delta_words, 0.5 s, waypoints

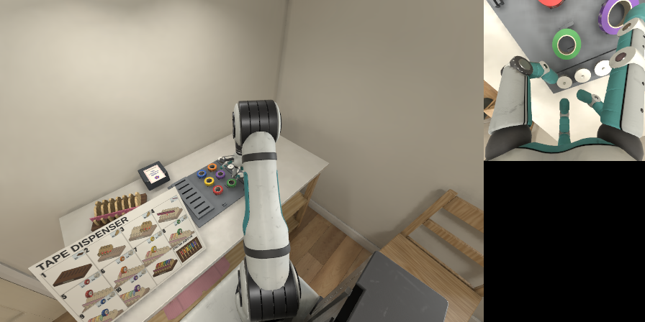R 1 737 700, 0 100 -1, 60 1 80, 42, tips 0 -29 133, 109 -35 132, 18 24 132, -17 24 132, -113 -37 129. Base. Camera 1599, 0 68 74, 100 0 0

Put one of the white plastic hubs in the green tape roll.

R right 24 down 28 away 9 cw 2 open 1t500500499i502499497m500500500r500500500l499500499
